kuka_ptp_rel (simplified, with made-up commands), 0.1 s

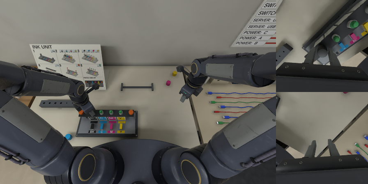R joints -18 16 -22 119 -20 47 -33, 375 -246 972, 0 0 -100, 68 -73 0, 35. L joints -3 19 -13 130 -31 31 -31, 328 258 908, 0 0 -100, -75 -66 0, 38. Torso joints 542. Base. Head 0 57. Camera 42 0 1545, 54 0 -84, 0 -100 0

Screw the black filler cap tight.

R: PTP_REL {A1 0.03, A2 0.05, A3 -0.01, A4 0.02, A5 0.01, A6 -0.07, A7 -0.01}
L: PTP_REL {A1 -2.76, A2 0.37, A3 -3.10, A4 0.07, A5 1.85, A6 -0.56, A7 10.33}
